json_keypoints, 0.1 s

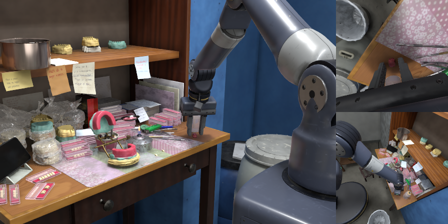R 609 -273 23, 18 -12 -98, 56 83 0, 30. Camera -178 684 444, 66 -70 -28, -72 -69 1
{"arm": {"points": [586.5, -258.6, 140.4, 594.4, -293.9, 23.3, 622.7, -252.4, 23.5]}}

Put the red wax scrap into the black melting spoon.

{"arm": {"points": [586.5, -258.2, 134.6, 594.3, -293.6, 17.4, 622.7, -252.1, 17.6]}}
